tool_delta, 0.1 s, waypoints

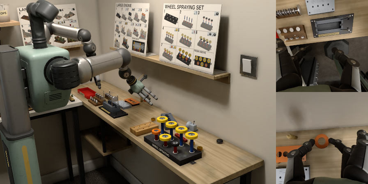R 19 655 1906, 52 81 28, 51 -2 -86, 37, tips 0 -29 145, 23 94 136, 0 26 147, -23 93 137. L -275 545 1885, 12 99 5, 32 0 -95, 55, tips 0 37 145, 23 -101 131, 0 -36 147, -23 -103 129. Base. Camera 718, -2 31 95, 100 5 0

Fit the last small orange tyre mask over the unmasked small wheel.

R505553444496499506486t500504499i500497502m500494498r500500500 L500501500500501500501t500500500i500498498m500500500r500501501 B500500500
